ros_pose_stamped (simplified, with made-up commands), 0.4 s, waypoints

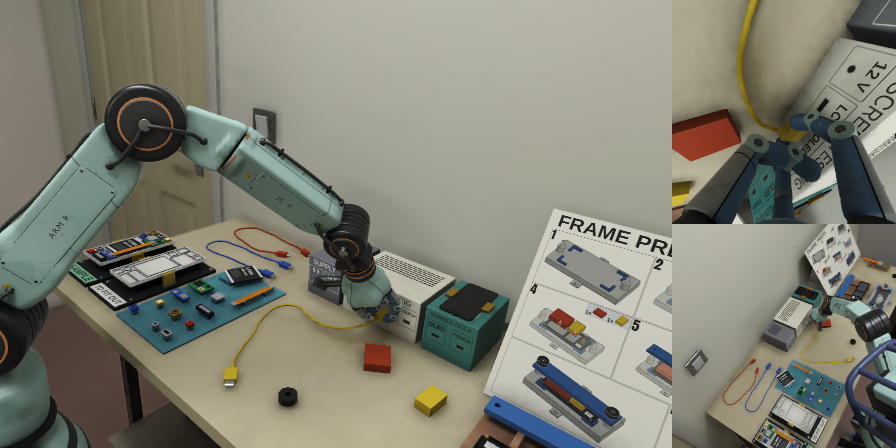R 553 -252 47, 47 3 -88, 88 5 47, 28, tips 0 28 102, 15 7 144, -19 9 146. Base. Camera -99 -731 565, 68 64 -37, 70 -71 6
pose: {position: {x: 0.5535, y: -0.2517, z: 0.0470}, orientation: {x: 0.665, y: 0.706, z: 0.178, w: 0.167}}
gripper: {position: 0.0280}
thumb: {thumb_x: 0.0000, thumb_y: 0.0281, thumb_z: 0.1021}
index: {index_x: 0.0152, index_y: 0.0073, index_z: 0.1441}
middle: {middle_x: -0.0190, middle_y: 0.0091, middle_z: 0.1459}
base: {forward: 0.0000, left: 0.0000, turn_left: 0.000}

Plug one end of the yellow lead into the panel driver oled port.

pose: {position: {x: 0.5514, y: -0.2514, z: 0.0475}, orientation: {x: 0.664, y: 0.706, z: 0.178, w: 0.167}}
gripper: {position: 0.0408}
thumb: {thumb_x: 0.0000, thumb_y: 0.0280, thumb_z: 0.1016}
index: {index_x: 0.0247, index_y: 0.0133, index_z: 0.1419}
middle: {middle_x: -0.0277, middle_y: 0.0145, middle_z: 0.1440}
base: {forward: -0.0001, left: 0.0001, turn_left: 0.000}
